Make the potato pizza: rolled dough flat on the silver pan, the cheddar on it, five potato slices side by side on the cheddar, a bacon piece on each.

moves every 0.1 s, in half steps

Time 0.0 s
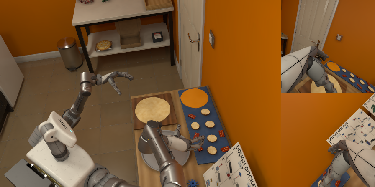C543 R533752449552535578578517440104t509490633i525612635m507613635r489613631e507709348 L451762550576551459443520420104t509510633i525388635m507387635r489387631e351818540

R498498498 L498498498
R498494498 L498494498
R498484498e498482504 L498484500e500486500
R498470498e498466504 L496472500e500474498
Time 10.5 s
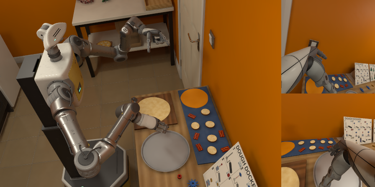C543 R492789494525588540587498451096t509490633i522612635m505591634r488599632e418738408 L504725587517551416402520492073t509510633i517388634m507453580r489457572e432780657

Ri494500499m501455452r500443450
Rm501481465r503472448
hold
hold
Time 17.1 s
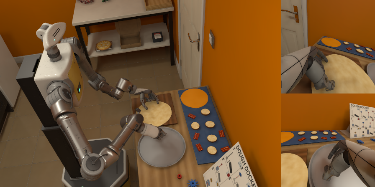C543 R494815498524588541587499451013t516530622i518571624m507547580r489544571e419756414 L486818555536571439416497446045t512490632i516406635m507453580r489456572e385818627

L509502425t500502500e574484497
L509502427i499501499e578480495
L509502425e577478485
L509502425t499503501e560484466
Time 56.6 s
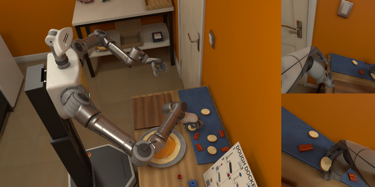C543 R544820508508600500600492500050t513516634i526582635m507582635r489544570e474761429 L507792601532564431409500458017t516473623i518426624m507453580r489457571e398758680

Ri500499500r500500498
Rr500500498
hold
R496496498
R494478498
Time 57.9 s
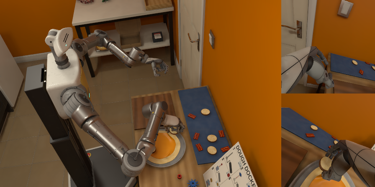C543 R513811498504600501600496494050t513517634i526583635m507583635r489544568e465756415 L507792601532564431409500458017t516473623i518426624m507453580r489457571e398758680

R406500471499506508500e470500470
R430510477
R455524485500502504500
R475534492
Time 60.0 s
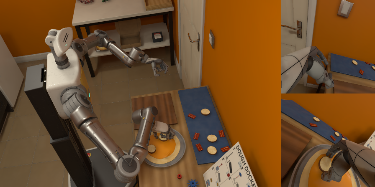C543 R500817494500600501600500491059t512513634i526589636m507588635r489543572e458757409 L507792601532565431409500458017t516473623i518426624m507453580r489457571e398758680

R547454481500496500500t500498500i500502500
R586472464500490500500
R615486450500488500500
R626492443500486500500e499472490
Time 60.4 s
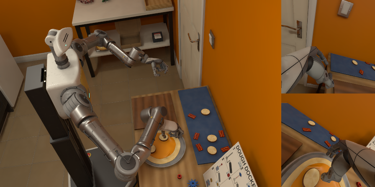C543 R515810488500600500600500497063t512511634i526591636m507590635r489543572e459748406 L507792601532564431409500458017t516473623i518426624m507453580r489457571e398758680

R630494443500486500500
R630494441500486498500
R628494443502488498500
R624496445502488496500
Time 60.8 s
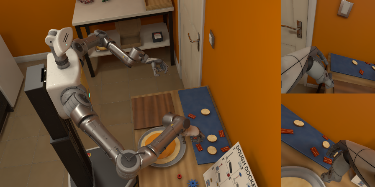C543 R539810477499600500600501506063t512511634i526591636m507590635r489543572e461745407 L507792601532565431409500458017t516473623i518426624m507453580r489457571e398758680

R609506452502490496500
R589518460500492496500
R566526469500494498500
R549526479500494496500
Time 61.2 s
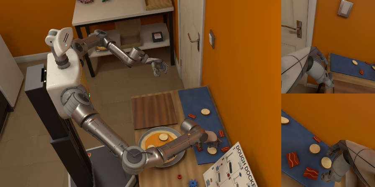C543 R561812468499600500599501513063t512511634i526591636m507590635r489543572e467747413 L507792601532565431409500458017t516473623i518426624m507453580r489457571e398758680

R527516488
R508508495
hold
hold
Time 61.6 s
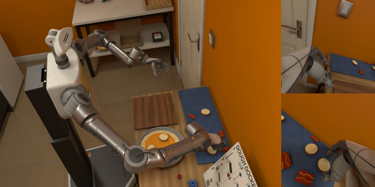C543 R565815466500600500599500514063t512511634i526591636m507590635r489543572e468748415 L507792601532565431409500458017t516473623i518426624m507453580r489457571e397758680

R498498500500500500500
hold
R498506502
R498518502
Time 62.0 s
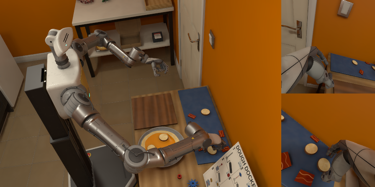C543 R565815466500600500599500515063t512511634i526591636m507590635r489543572e468749415 L507792601532565431409500458017t516473623i518426624m507453580r489457571e397758680

R498522502t501504500i500497500m500497500
R498512502t501507500i500493500m500493500
Rt502510500i500490500m500490500
R496498500t502510500i500490500m500489500
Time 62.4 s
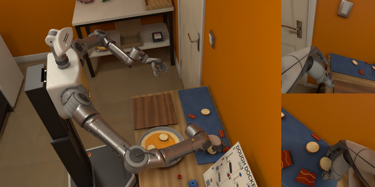C543 R565819466500600500599500515050t513518634i526584636m507584635r489543572e468750416 L507792601532565431409500458017t516473623i518426624m507453580r489457571e398758680

Rt500502500i500499500m500499500r500500499
R498498500t500502500i500499500m500499500r500500498
R488498495t500503499m500498499r500500497
R471498484500502500500t500503500
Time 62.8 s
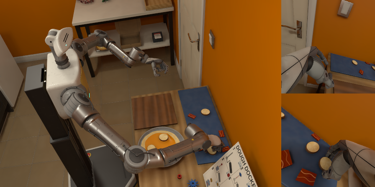C543 R564819466500600500599500514046t513519634i526581636m507582636r489544570e467750415 L507792601532565431409500458017t516473623i518426624m507453580r489457571e397758680

R454498475500506500500
R446498474500510500500t500503500e468496466
R444498478500512500500
R447500482500512502500i500498500
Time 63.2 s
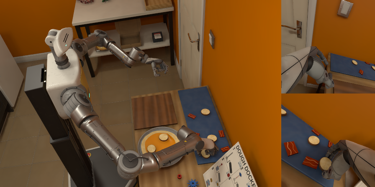C543 R555819461501600500600499508045t513520634i526581636m507581635r489543568e460748408 L507792601532565431409500458017t516473623i518426624m507453580r489457571e397758680

R461498487500508502500t500502500i500499500m500499500
R479498493t500498500i500503500m500503500r500500501
Rt499494500i500508500m500507500r500500502
Rt499493500i500508500m500508500r500500503
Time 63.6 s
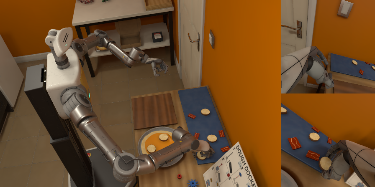C543 R550819459500600500600500505051t513517634i526585636m507585635r489543569e457747405 L507792601532565431409500458017t516473623i518426624m507453580r489457571e398758680

Rt499494500
hold
hold
hold
R498500500500502496500
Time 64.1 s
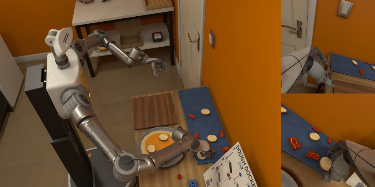C543 R550819459500600500600500505062t512512634i526590636m507590635r489543572e458747405 L507792601532565431409500458017t516473623i518426624m507453580r489457571e398758680

R496504500499502490500
R494504502501500488500
R494502502501500490500
R494500500t501504500i500497500m500496500
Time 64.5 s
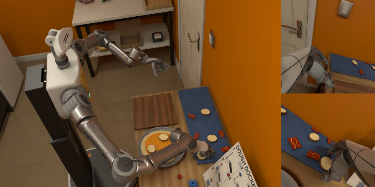C543 R549819460506600501600494504062t512512634i526590636m507590635r489543572e456748404 L507792601532565431409500458017t516473623i518426624m507453580r489457571e398758680

R492500501t501508500i500493500m500493500
R492500499t502511500i500491500m500490500
R492500499t502511500i500490500m500489500
Rt500498500m500489500
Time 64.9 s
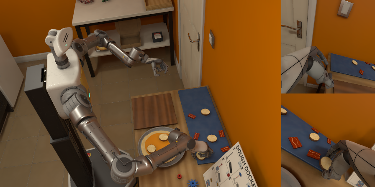C543 R549819459507600501600493504048t513518634i526582636m507583635r489543572e455747403 L507792601532565431409500458017t516473623i518426624m507453580r489457571e398758680

R496500500i499493499m500494499
Ri499494499m500494499
Rt501507499i500498499m500499499r500500499
Rr500500498
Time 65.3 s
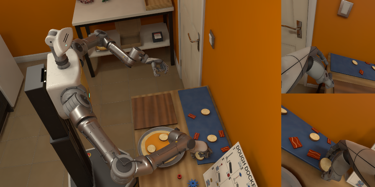C543 R548819459507600501600493504046t513514634i526576635m507577635r489543571e455747403 L507792601532565431409500458017t516473623i518426624m507453580r489457571e398758680

Ri500499500r500500497
hold
R496488500
R494468502
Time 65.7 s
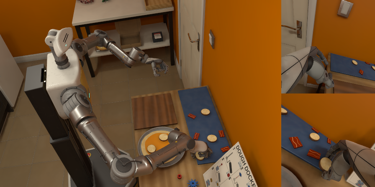C543 R548819459507600501600493504045t513517634i526578636m507579635r489543569e455747403 L507792601532565431409500458017t516473623i518426624m507453580r489457571e398758680

R477456512500498500500
R448464526500498502500r500501499
R422478538498498504500
R409488546498498506500
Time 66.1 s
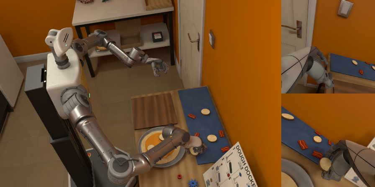C543 R539813464506600500600494505045t513517634i526578636m507579635r489544568e452742400 L507792601532565431409500458017t516473623i518426624m507453580r489457571e398758680

R405492549500496506500
R403494551500496506500
R403496549500496506500
R407496547498496506500
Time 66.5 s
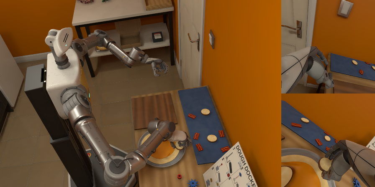C543 R520811474503600501600497507045t513517634i526578636m507579635r489544568e449741397 L507792601532565431409500458017t516473623i518426624m507453580r489457571e398758680

R422504538498498506500
R446516528
R469528516500500504500
R484534507
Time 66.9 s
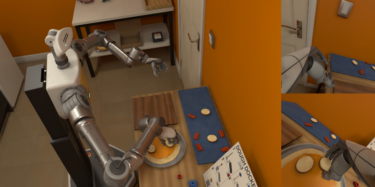C543 R508814480501600500600499508045t513517634i526578636m507579635r489544568e449745398 L507792601532565431409500458017t516473623i518426624m507453580r489457571e398758680

R494528502
R498514500
hold
hold
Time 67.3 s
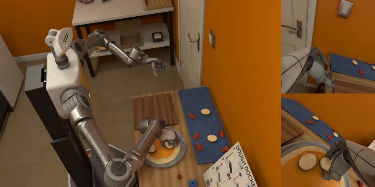C543 R508818480500600500600500508045t513517634i526578636m507579635r489544568e449747399 L507792601532565431409500458017t516473623i518426624m507453580r489457571e398758680

hold
hold
hold
R498498502
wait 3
Rt500504500i499499500m500499500
Rt500501500i500504500m500503500r500499502
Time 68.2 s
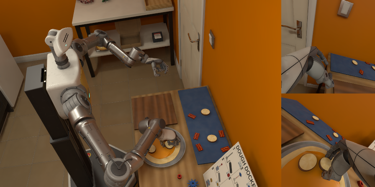C543 R508818480500600500600500508046t513517634i526578636m507580635r489544568e449747399 L507792601532565431409500458017t516473623i518426624m507453580r489457571e398758680

Rt500497500i500509500m500508500r500499503
Rt499496500i500509500m500508500r500499503
Rm500506500r500500502
hold
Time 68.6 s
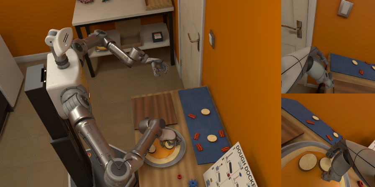C543 R508818480500600500600500508059t512513634i526588636m507589635r489543571e449747399 L507792601532565431409500458017t516473623i518426624m507453580r489457571e398758680

hold
hold
R498484500
R500460502
R518452521t500498500i500503500m500502500
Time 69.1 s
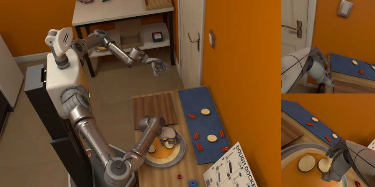C543 R508814480500600500600500508060t512513634i526588636m507589635r489544571e449745398 L507792601532565431409500458017t516473623i518426624m507453580r489457571e398758680

R550462551500502500500
R580478577
R595490590500504500500e583554590
R599494595e581550603
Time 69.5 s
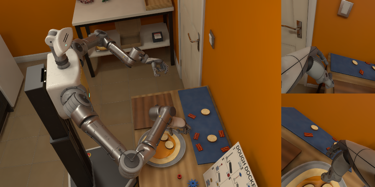C543 R525810496499600500600501506063t512511634i526591636m507591635r489544571e462751411 L507792601532565431409500458017t516473623i518426624m507453580r489457571e398758680

R597494597500504498500
R597494595500506498500
R597494595
R599496595500504496500
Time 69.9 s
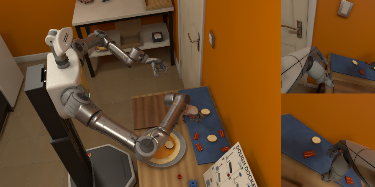C543 R545809516498600500600502504063t512511634i526591636m507591635r489544571e478757433 L507792601532565431409500458017t516473623i518426624m507453580r489457571e398758680

R599496593500504496500e555506624
R588502586500504496500e542506617
R573510571502504496500
R556520554
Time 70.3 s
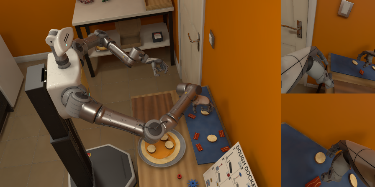C543 R563811533498600500600502501063t512511634i526591636m507591635r489544571e488757456 L507792601532564431409500458017t516473623i518426624m507453580r489457571e398758680

R543526539502502496500
R528522524500502496500
R513510509
hold
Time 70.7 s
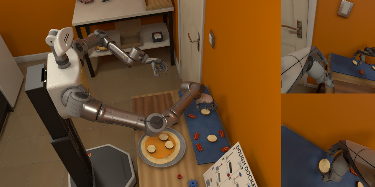C543 R568814537499600500600501500063t512511634i526591636m507591635r489544571e490757466 L507792601532564431409500458017t516473623i518426624m507453580r489457571e397758680

R498500496
hold
R500508496
R500524496
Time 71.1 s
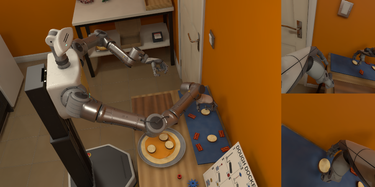C543 R568816537500600500600500500063t512511634i526591636m507591635r489544571e489757466 L507792601532564431409500458017t516473623i518426624m507453580r489457571e397758680

R498526496t501504500i500498500m500496500
R498514496t501507500i500494500m500493500
Rt502510500i500491500m500490500
Rt502511500i500490500m500490500
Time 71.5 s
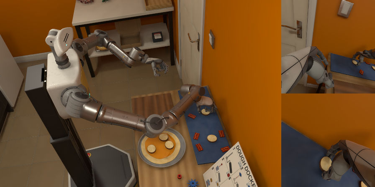C543 R568819537500600500600500500050t513517634i526584636m507584636r489544571e489759466 L507792601532564431409500458017t516473623i518426624m507453580r489457571e397758680

Ri500494500m500495500
Rt500499499i500493499m500494499
Rt500503499i499496499m499496499r500500499
Rr500500498
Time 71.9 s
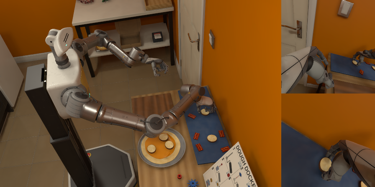C543 R568819537500600500600500500049t513515634i526580636m507581636r489544571e489759466 L507792601532564431409500458017t516473623i518426624m507453580r489457571e397758680

R484500503
R461498513r500500498
R441498518i500497500e489520491
R433498521
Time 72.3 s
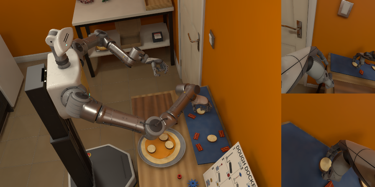C543 R560819540500600500600500500048t513516634i525580636m506581636r489544569e488760465 L507792601532564431409500458017t516473623i518426624m507453580r489457571e397758680

R433500521
R433500521r500500499
R433500519
R435500519
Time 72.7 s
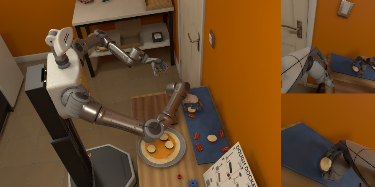C543 R547819544501600500600499500048t513516634i526580636m506581636r489544568e486763462 L507792601532564431409500458017t516473623i518426624m507453580r489457571e397758680

R451498513t500504500i500499499m500499499
R474498506t500501500i500503500m500503500r500500502
Rt499497500i500508500m500508500r500500503
Rt499496500i500509500m500508500r500500503
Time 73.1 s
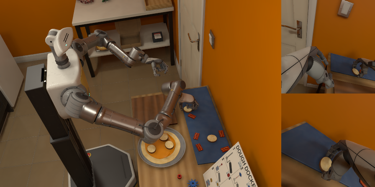C543 R542819546500600500600500500055t513515634i526586636m506587636r489543570e486764462 L507792601532564431409500458017t516473623i518426624m507453580r489457571e398758680

R500498498502500500500t499496500r500500502
hold
R498498498
hold
R498502498500500496500
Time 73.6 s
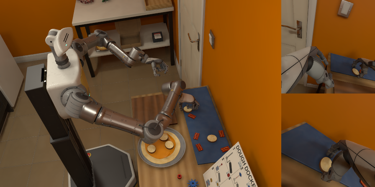C543 R542819546500600501600500500062t512512634i526590635m507590635r489543571e485764462 L507792601532564431409500458017t516473623i518426624m507453580r489457571e397758680

R496504498499500490500
R496504498499500488500e500498498
R496502498501500492500e506488500
R496500498500500496500t501505500i500497500m500496500e506488500
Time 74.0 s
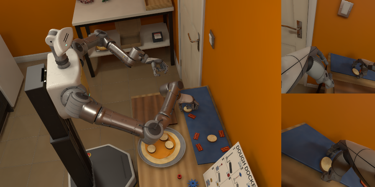C543 R542820546507600500600493500062t512512634i526590635m506590635r489543571e486764461 L507792601532564431409500458017t516473623i518426624m507453580r489457571e397758680

R492500499t501508500i500493500m500493500e502496502
R492500499t502511500i500490500m500490500
R492500499t500499500i500489500m500489500
Rt500500499i500496500m500495500
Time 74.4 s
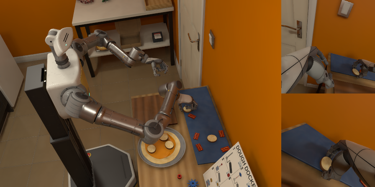C543 R541819546508600500600492500050t513516634i526582636m507583636r489543571e486763461 L507792601532564431409500458017t516473623i518426624m507453580r489457571e397758680

Rt500504499i500499499m500499499r500500499
Rr500500498
Rr500500497
hold
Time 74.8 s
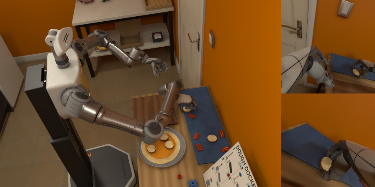C543 R541820546508600500600492500050t513516634i526582635m507583635r489544569e486763461 L507792601532564431409500458017t516473623i518426624m507453580r489457571e397758680

hold
R496478494
R491458489502504500500
R472456470502512500500
